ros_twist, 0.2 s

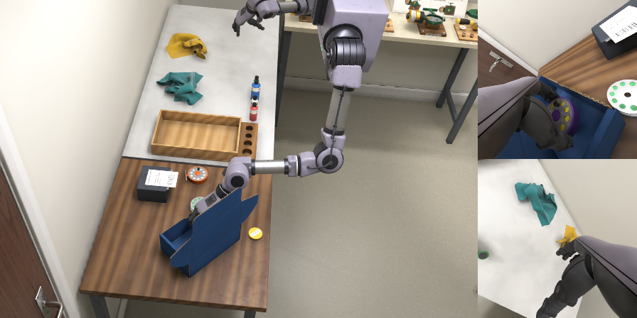R 304 -449 261, -39 -34 -86, 92 -16 -36, 96, tips 15 -12 123, 26 105 124, 5 106 125, -16 106 122, -40 102 103. L 461 490 88, -4 10 -99, -94 -34 0, 73, tips 15 -6 125, 25 -96 127, 5 -93 125, -12 -43 56, -28 -40 50. Base. Camera 443 1550 1562, -5 -68 -73, -100 1 6

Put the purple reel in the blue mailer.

right_twist: {linear: {x: 0.000, y: 0.000, z: 0.000}, angular: {x: 0.00, y: 0.00, z: 0.00}}
right_gripper: {position: 0.096}
right_thumb: {thumb_x: 0.000, thumb_y: 0.000, thumb_z: 0.000}
right_index: {index_x: 0.000, index_y: 0.000, index_z: 0.000}
right_middle: {middle_x: 0.000, middle_y: 0.000, middle_z: 0.000}
right_ring: {ring_x: 0.000, ring_y: 0.000, ring_z: 0.000}
right_little: {little_x: 0.000, little_y: 0.000, little_z: 0.000}
left_twist: {linear: {x: 0.000, y: 0.001, z: -0.138}, angular: {x: 0.00, y: 0.00, z: 0.00}}
left_gripper: {position: 0.058}
left_thumb: {thumb_x: 0.000, thumb_y: 0.000, thumb_z: 0.000}
left_index: {index_x: 0.000, index_y: 0.000, index_z: 0.000}
left_middle: {middle_x: 0.000, middle_y: 0.000, middle_z: 0.000}
left_ring: {ring_x: 0.000, ring_y: 0.000, ring_z: 0.000}
left_little: {little_x: 0.000, little_y: 0.000, little_z: 0.000}
cmd_vel: {linear: {x: 0.000, y: 0.000}, angular: {z: 0.00}}
